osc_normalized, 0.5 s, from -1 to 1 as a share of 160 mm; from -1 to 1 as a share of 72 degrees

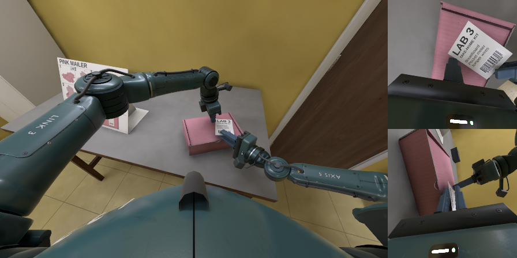R 439 -119 940, 78 61 -15, 17 4 99, 13. L 538 -88 930, 5 -21 -98, -97 -23 0, 0. Base. Head 0 48. Camera 107 0 1341, 67 0 -74, 0 -100 0

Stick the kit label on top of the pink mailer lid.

[-0.148, -0.205, 0.143, 0.000, 0.000, 0.000, 0.46, -0.052, -0.011, 0.084, 0.000, 0.000, 0.000, 1.00, 0.000, 0.000, 0.000, 0.000, 0.000]
